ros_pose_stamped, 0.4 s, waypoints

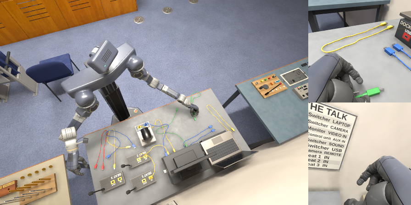R 411 -468 476, 47 -3 -88, 61 -72 34, 16, tips 15 25 124, 15 69 125, 6 43 74, -10 40 66, -21 39 59. L 585 473 39, 55 -28 -79, -46 -89 0, 13, tips 15 -27 124, 15 -66 125, 6 -44 74, -10 -40 66, -22 -39 59. Base. Camera 714 -184 1477, -32 29 -90, 67 74 0
right_pose: {position: {x: 0.4110, y: -0.4681, z: 0.4764}, orientation: {x: 0.900, y: 0.361, z: 0.219, w: 0.103}}
right_gripper: {position: 0.0165}
right_thumb: {thumb_x: 0.0152, thumb_y: 0.0248, thumb_z: 0.1243}
right_index: {index_x: 0.0149, index_y: 0.0691, index_z: 0.1253}
right_middle: {middle_x: 0.0064, middle_y: 0.0433, middle_z: 0.0745}
right_ring: {ring_x: -0.0096, ring_y: 0.0404, ring_z: 0.0659}
right_little: {little_x: -0.0209, little_y: 0.0388, little_z: 0.0593}
left_pose: {position: {x: 0.5853, y: 0.4731, z: 0.0392}, orientation: {x: 0.919, y: -0.223, z: 0.317, w: 0.077}}
left_gripper: {position: 0.0132}
left_thumb: {thumb_x: 0.0150, thumb_y: -0.0268, thumb_z: 0.1244}
left_index: {index_x: 0.0151, index_y: -0.0662, index_z: 0.1252}
left_middle: {middle_x: 0.0063, middle_y: -0.0437, middle_z: 0.0740}
left_ring: {ring_x: -0.0101, ring_y: -0.0404, ring_z: 0.0657}
left_little: {little_x: -0.0216, little_y: -0.0391, little_z: 0.0594}
base: {forward: 0.0000, left: 0.0000, turn_left: 0.000}

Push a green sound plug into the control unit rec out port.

right_pose: {position: {x: 0.4120, y: -0.4680, z: 0.4761}, orientation: {x: 0.900, y: 0.361, z: 0.219, w: 0.103}}
right_gripper: {position: 0.0170}
right_thumb: {thumb_x: 0.0153, thumb_y: 0.0246, thumb_z: 0.1243}
right_index: {index_x: 0.0147, index_y: 0.0692, index_z: 0.1253}
right_middle: {middle_x: 0.0062, middle_y: 0.0432, middle_z: 0.0747}
right_ring: {ring_x: -0.0097, ring_y: 0.0406, ring_z: 0.0659}
right_little: {little_x: -0.0215, little_y: 0.0385, little_z: 0.0594}
left_pose: {position: {x: 0.6020, y: 0.4622, z: 0.0149}, orientation: {x: 0.919, y: -0.223, z: 0.316, w: 0.078}}
left_gripper: {position: 0.0135}
left_thumb: {thumb_x: 0.0150, thumb_y: -0.0263, thumb_z: 0.1238}
left_index: {index_x: 0.0146, index_y: -0.0664, index_z: 0.1252}
left_middle: {middle_x: 0.0061, middle_y: -0.0439, middle_z: 0.0732}
left_little: {little_x: -0.0214, little_y: -0.0391, little_z: 0.0587}
base: {forward: 0.0000, left: 0.0002, turn_left: 0.000}
